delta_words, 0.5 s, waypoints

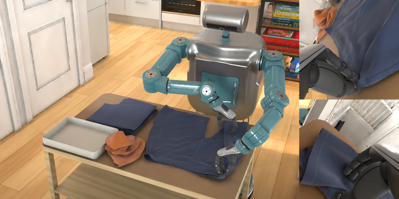R 369 1001 1567, 0 100 0, 86 0 -50, 36, tips 15 21 124, 21 72 125, 4 72 125. L 302 1000 1239, -9 98 -19, 91 0 -42, 0, tips 16 -37 126, 23 -51 126, 5 -50 127. Base. Camera 1829, 0 47 88, 100 0 0

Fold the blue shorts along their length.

R right 9 up 41 near 4 tipaway 0 close 1t500501500i500501500m500500500 L right 1t501480493i497512495m500508496 B499500500
